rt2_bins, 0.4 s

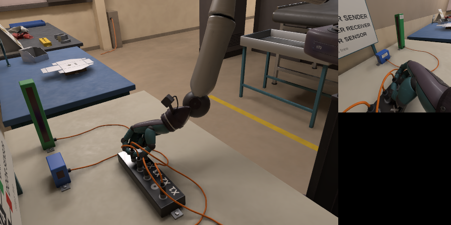R 735 -106 54, 64 33 -70, 51 -86 6, 3, tips 19 34 106, 18 58 108, 7 46 63, -10 44 55, -22 42 51. Base. Camera 849 473 501, -33 -81 -48, -91 41 -6

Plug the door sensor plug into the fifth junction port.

0 127 128 123 125 126 128 255 129 130 126 129 126 126 128 128 128 128 128 128 128 128 128 128 128 128
